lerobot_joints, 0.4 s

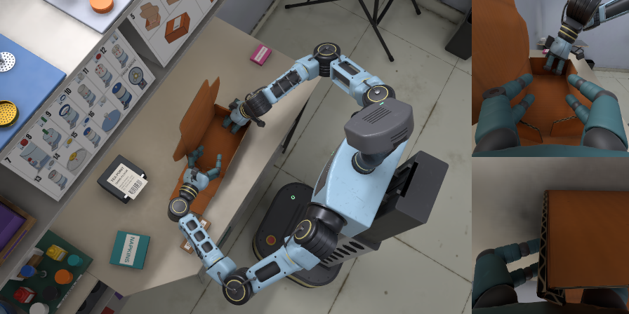R joints 61 35 -75 110 44 -84 -24, 502 -80 16, 43 6 -90, -9 100 2, 5, tips 19 -12 107, 19 9 103, -19 8 107, -19 -13 107. L joints 29 49 -38 92 134 -62 6, 480 107 94, 5 -98 -18, -100 -5 1, 51, tips 19 33 131, 19 -34 132, -19 -34 132, -19 33 131. Torso joints 678. Base. Camera 225 529 1491, 12 -31 -94, -88 -48 5
{"right_j1.pos": 61.0, "right_j2.pos": 35.2, "right_j3.pos": -75.1, "right_j4.pos": 110.5, "right_j5.pos": 44.3, "right_j6.pos": -84.0, "right_j7.pos": -23.6, "right_grip.pos": 5, "right_thumb_x.pos": 18.6, "right_thumb_y.pos": -12.3, "right_thumb_z.pos": 107.2, "right_index_x.pos": 18.6, "right_index_y.pos": 9.2, "right_index_z.pos": 103.4, "right_middle_x.pos": -18.6, "right_middle_y.pos": 7.7, "right_middle_z.pos": 107.1, "right_ring_x.pos": -18.6, "right_ring_y.pos": -12.9, "right_ring_z.pos": 107.3, "left_j1.pos": 29.1, "left_j2.pos": 49.1, "left_j3.pos": -37.7, "left_j4.pos": 92.0, "left_j5.pos": 133.6, "left_j6.pos": -62.3, "left_j7.pos": 6.1, "left_grip.pos": 46, "left_thumb_x.pos": 18.6, "left_thumb_y.pos": 33.3, "left_thumb_z.pos": 130.8, "left_index_x.pos": 18.6, "left_index_y.pos": -33.8, "left_index_z.pos": 131.6, "left_middle_x.pos": -18.6, "left_middle_y.pos": -33.9, "left_middle_z.pos": 131.7, "left_ring_x.pos": -18.6, "left_ring_y.pos": 33.4, "left_ring_z.pos": 131.2, "t1.pos": 678.2, "forward.pos": 0.0, "left.pos": 0.0, "turn_left.pos": 0.0}

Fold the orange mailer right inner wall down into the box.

{"right_j1.pos": 61.5, "right_j2.pos": 31.9, "right_j3.pos": -77.8, "right_j4.pos": 107.3, "right_j5.pos": 41.6, "right_j6.pos": -87.9, "right_j7.pos": -22.0, "right_grip.pos": 7, "right_thumb_x.pos": 18.6, "right_thumb_y.pos": -13.4, "right_thumb_z.pos": 108.3, "right_index_x.pos": 18.6, "right_index_y.pos": 9.7, "right_index_z.pos": 103.3, "right_middle_x.pos": -18.6, "right_middle_y.pos": 6.1, "right_middle_z.pos": 106.4, "right_ring_x.pos": -18.6, "right_ring_y.pos": -12.5, "right_ring_z.pos": 108.5, "left_j1.pos": 29.2, "left_j2.pos": 48.6, "left_j3.pos": -37.8, "left_j4.pos": 91.2, "left_j5.pos": 133.6, "left_j6.pos": -62.6, "left_j7.pos": 5.9, "left_grip.pos": 46, "left_thumb_x.pos": 18.5, "left_thumb_y.pos": 33.6, "left_thumb_z.pos": 131.0, "left_index_x.pos": 18.6, "left_index_y.pos": -33.4, "left_index_z.pos": 131.6, "left_middle_x.pos": -18.6, "left_middle_y.pos": -32.3, "left_middle_z.pos": 131.1, "left_ring_x.pos": -18.6, "left_ring_y.pos": 32.4, "left_ring_z.pos": 131.2, "t1.pos": 677.4, "forward.pos": 0.0, "left.pos": -0.1, "turn_left.pos": 0.0}
